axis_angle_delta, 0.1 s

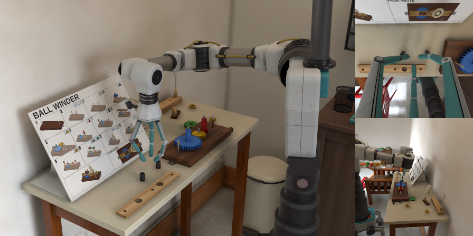R 497 4 70, -1 -1 -100, -76 -65 1, 30, tips 0 -22 200, 18 11 200, -18 11 199. Base. Camera 63 1324 869, 23 -88 -43, -97 -25 1

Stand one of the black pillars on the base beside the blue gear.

position: 1.4 3.4 -1.5; rotation: 0.36 -0.15 0.92 1.8; gripper: 3.0; thumb: 0.0 0.0 0.0; index: 0.1 0.0 0.0; middle: 0.0 0.0 0.0
base: 0.0 0.0 0.0
